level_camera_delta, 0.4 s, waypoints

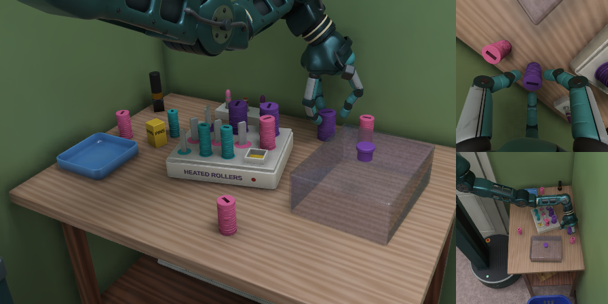R 174 448 951, 5 100 6, -96 3 27, 46, tips 0 -31 153, 27 16 153, -27 16 153. Camera 1309, -3 49 87, 100 5 0

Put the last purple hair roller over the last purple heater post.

R500508500500500500501t500500500i500500500m500500500
